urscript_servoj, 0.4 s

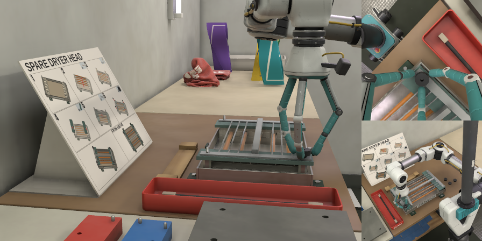R joints 104 -5 -83 94 -83 96 -97, 344 205 67, 0 0 -100, 96 30 0, 33, tips 0 -23 199, 20 11 199, -20 12 200. Torso joints 254. Camera 368 1149 325, 22 -95 -21, -97 -23 0
servoj([1.8141, -0.0858, -1.4476, 1.6419, -1.4441, 1.6737, -1.7010])
rq_move(206)
set_thumb([0.000, -0.023, 0.199])
set_index([0.020, 0.011, 0.199])
set_middle([-0.020, 0.012, 0.200])
set_torso([0.254])

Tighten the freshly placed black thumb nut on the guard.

servoj([1.7817, -0.0965, -1.4157, 1.6401, -1.4796, 1.7135, -2.7783])
set_index([0.020, 0.012, 0.199])
set_middle([-0.020, 0.011, 0.200])
